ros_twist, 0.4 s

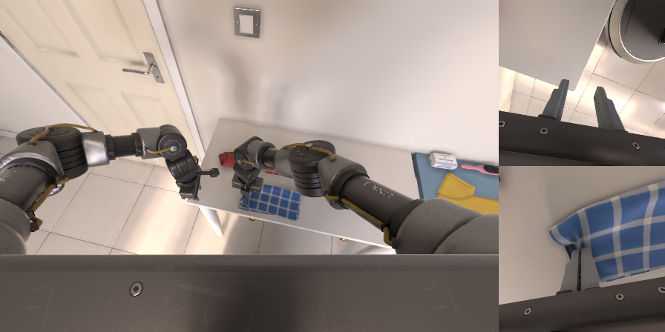R 474 6 784, 0 0 -100, -25 -97 0, 2. L 435 194 872, 0 0 -100, -100 6 0, 38. Base. Head 0 60. Camera 118 0 1622, 50 0 -87, 0 -100 0

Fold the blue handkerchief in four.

right_twist: {linear: {x: -0.003, y: -0.016, z: 0.053}, angular: {x: 0.03, y: 0.00, z: 0.00}}
right_gripper: {position: 0.000}
left_twist: {linear: {x: 0.000, y: 0.000, z: 0.000}, angular: {x: 0.00, y: 0.00, z: 0.00}}
left_gripper: {position: 0.038}
cmd_vel: {linear: {x: 0.000, y: 0.000}, angular: {z: 0.000}}
head: {pan: 0.00, tilt: 0.00}
